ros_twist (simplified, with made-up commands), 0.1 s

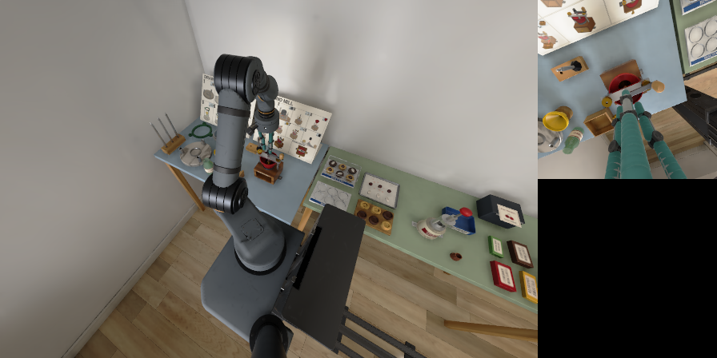R 272 -436 210, -2 -4 -100, -94 -35 3, 27. Camera -26 106 846, 27 -49 -83, -88 -48 0

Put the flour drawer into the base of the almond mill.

twist: {linear: {x: 0.032, y: 0.039, z: 0.086}, angular: {x: -0.01, y: 0.00, z: 0.11}}
gripper: {position: 0.027}
